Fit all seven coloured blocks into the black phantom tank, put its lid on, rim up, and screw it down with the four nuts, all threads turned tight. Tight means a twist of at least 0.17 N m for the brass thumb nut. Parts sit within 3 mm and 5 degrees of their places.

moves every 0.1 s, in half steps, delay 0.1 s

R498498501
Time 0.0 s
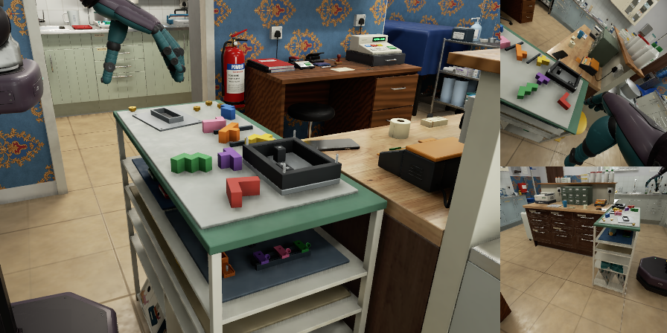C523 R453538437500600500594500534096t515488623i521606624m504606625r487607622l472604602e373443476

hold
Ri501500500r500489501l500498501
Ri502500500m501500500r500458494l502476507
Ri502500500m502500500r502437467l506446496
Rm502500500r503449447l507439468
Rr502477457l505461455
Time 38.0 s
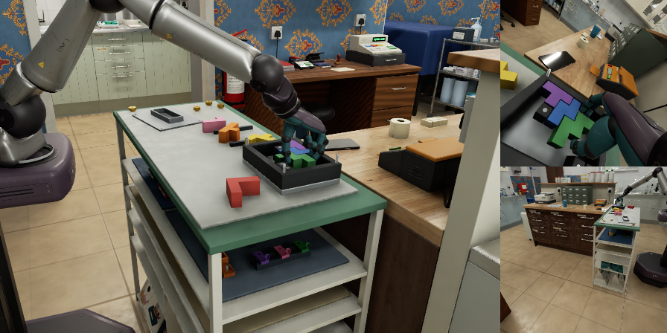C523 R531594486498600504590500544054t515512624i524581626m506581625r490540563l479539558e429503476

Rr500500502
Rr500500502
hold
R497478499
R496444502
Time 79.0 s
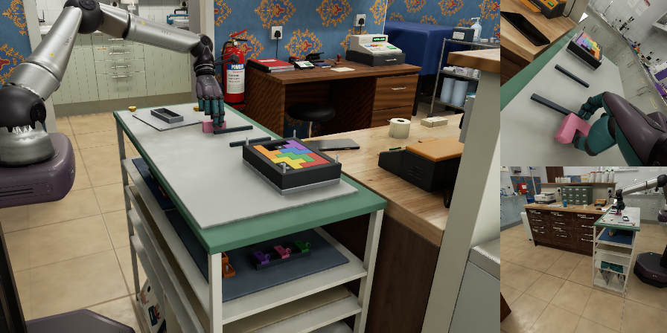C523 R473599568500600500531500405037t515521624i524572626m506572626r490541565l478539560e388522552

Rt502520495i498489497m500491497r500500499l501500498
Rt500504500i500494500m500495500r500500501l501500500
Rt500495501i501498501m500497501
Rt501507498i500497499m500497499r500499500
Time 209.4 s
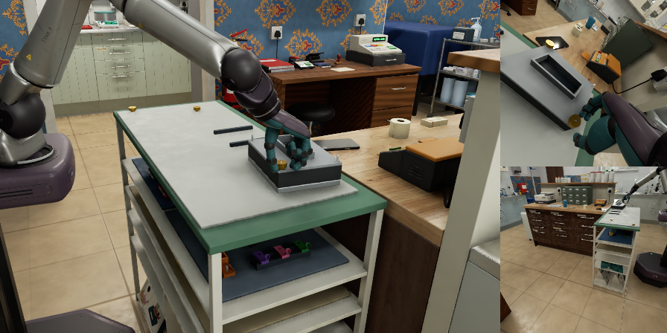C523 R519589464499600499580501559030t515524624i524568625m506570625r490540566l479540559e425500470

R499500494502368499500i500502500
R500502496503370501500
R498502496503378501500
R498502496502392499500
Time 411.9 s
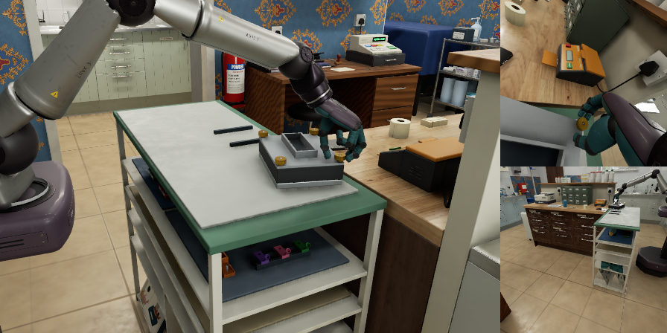C523 R550589477498600500599502511031t515524624i524570625m506570625r490540564l478539556e452507428

R502494495504382498500r500500502
R503492494505382497500l500500502
R503494494506380499500
R503496494504376500500
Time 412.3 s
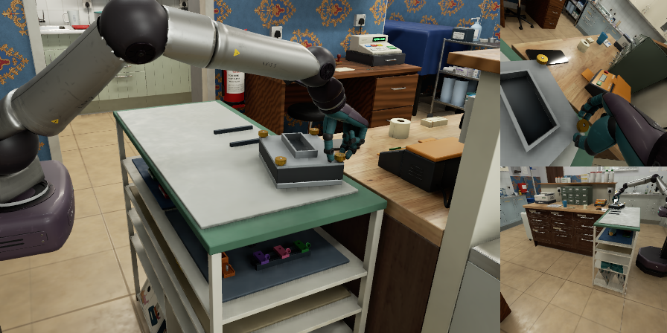C523 R551589477499600499567501574031t515524624i523570625m506570625r490540566l478539558e462525408

R502500495504384500500l501500501
R500504496503398501500
R498504496503424501500
R496502497501456502500
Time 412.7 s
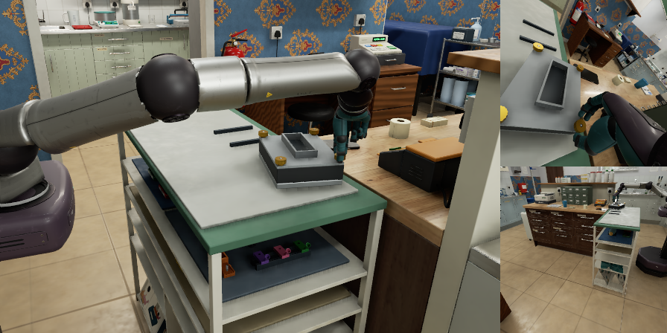C523 R552589477501600500508500600031t515524624i523570625m506570625r490540566l479539559e472543418

hold
hold
hold
hold
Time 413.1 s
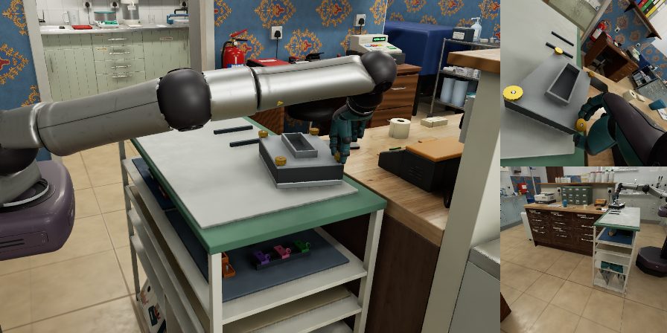C523 R551589477500600500495500600031t515524624i523570625m506570625r490540566l479539559e473545422

hold
R497500499t500504500i500496500m500495500
R497500499500502500500
R497500499500504500500i500495500m500495500
R497498499500506500500t500503501i500495500m500496500
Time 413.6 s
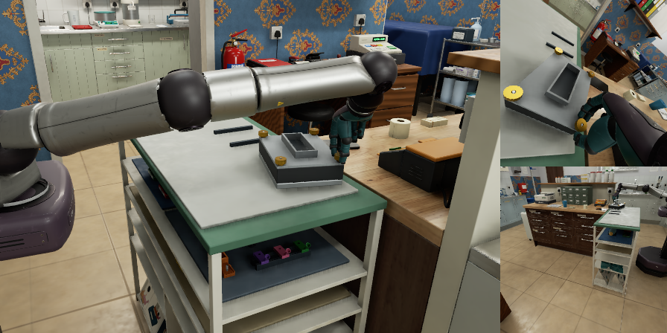C523 R551589477500600500495500600024t515527624i523566625m506566625r490540566l479539559e473545422

R497498499500514500500t500503501
R496498497500526500500t500504500m500499500e488484457
R496498497500552500500t501507498i500497499m500496498r500500499l500500499
R497498499500576500500t502514495i499493497m500492496r500500497l500500498
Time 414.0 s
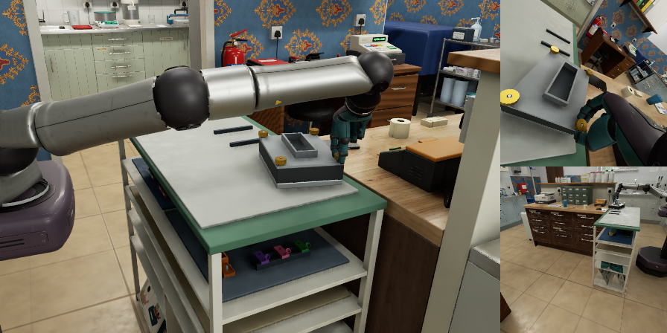C523 R551589477499600500506500600020t514529625i524563626m506564626r490540566l479539559e471541415

R496498500500598500500t502516494i499492497m500491496l500500497
R496498500502612499500t502517494i498492497m499491496r500500497
R496498500501616497500t503519493i498491497m499490496r500500497l501501497e435376520
R496498500501616497500r500500497
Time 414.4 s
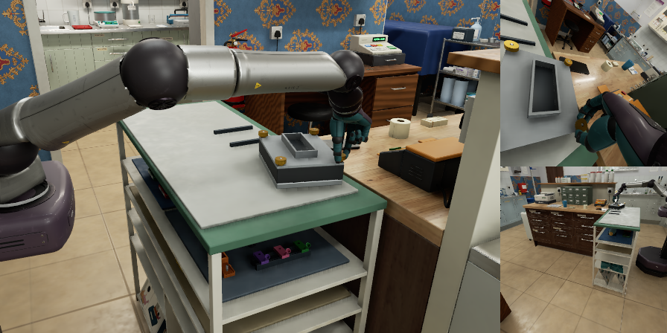C523 R551589477499600500561501579017t514531623i524562625m506563625r490540563l479539556e461523409

R496498500500614500500r500500497l501501498
R496498500500614500500t504518494i499490497r500500497l500500498
R496496500500616500500e457442649
R497496499499620498500m500489496r500501498l500500498
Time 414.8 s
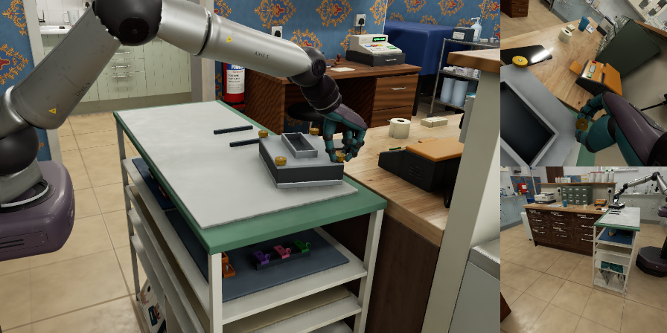C523 R551590477498600501597501523016t514532623i524562625m506563625r490540559l479540553e452507430

R498496501497624499500
R498494501497626499500e509534625
R498496501496626500500r499501499l500501499
R499496503496626500500
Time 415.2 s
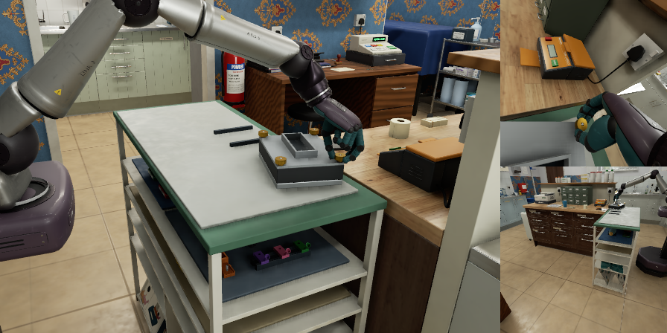C523 R551590477499600502587502451016t516531623i524562625m506562625r491541558l479540552e451510451

R499496503496618500500
R497496504497606499500m500491496r500501499l500501499
R496496502498578501500
hold
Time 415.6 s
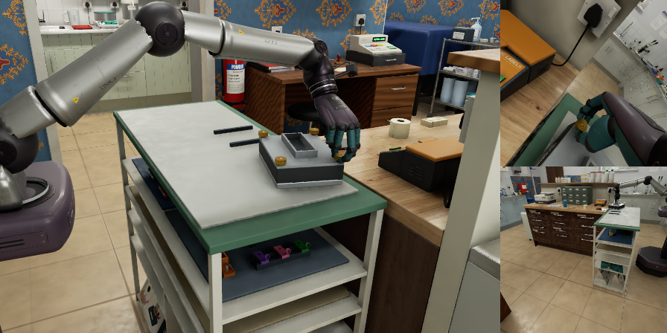C523 R552590477500600501536501407016t515531624i524561625m506562625r490542556l478542551e460529464

R496496502500498500500t502510497i499496498m500495498
R496494500500456500500t501500500i500499500m500499500l500499501e475434475
R496494500500422500500t500498500i500502500m500502500r500500501
R496494500500396500500t500496500i500504500m500504500
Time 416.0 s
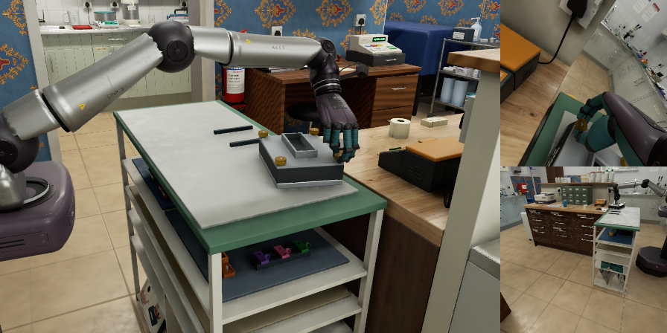C523 R551589477500600500540500408019t515529624i524563625m506563625r490542556l478541551e458522461

R496494500502382499500t499495500i500505500m500506500r500499502l500500501
R495496498502374499500t500495500i500505500m500506500r500500503l501499504
R496496497502372499500t500497500m500503500r500499503l501499503e475444388
R496498497502374499500l501499505
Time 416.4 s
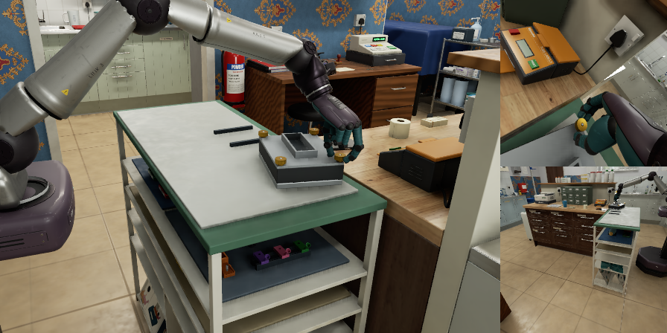C523 R551589477499600500590501456030t515524624i524568625m506570625r490542559l478540554e450507446

R498498496501376497500r500497504l500499504
R498496496503380496500l500499504e533532347
R500496496504382498500r500499503l500500502
R503494494504384498500l501500501
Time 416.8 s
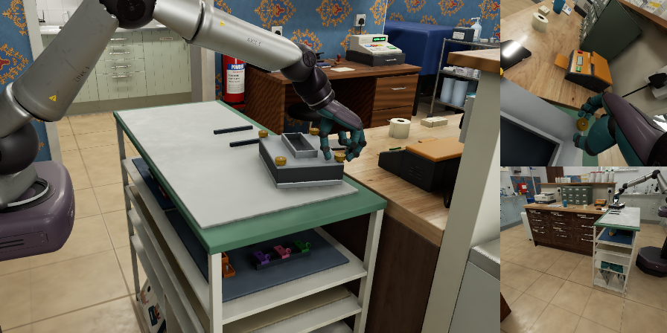C523 R550590478499600499596501529031t515523624i524569625m506570625r490539563l478539559e454510422

R505494493504384498500r500501501
R503496494504380500500r500501501
R503498494504376500500r500501501
R502502495504384500500r500501501
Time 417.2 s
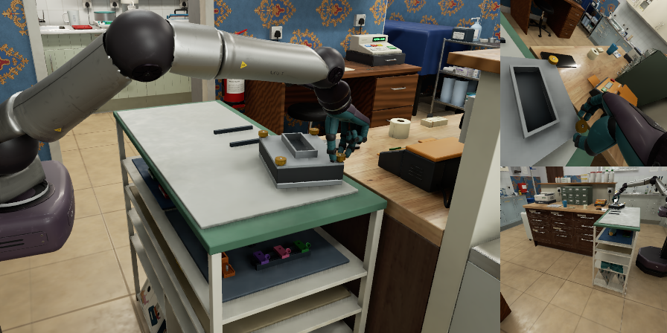C523 R551589477500600499553501585031t515523624i524569625m506570625r490540565l479539559e465531408

R500504496503398501500r500500501
R495504496502424504500
R494504497502456504500
hold
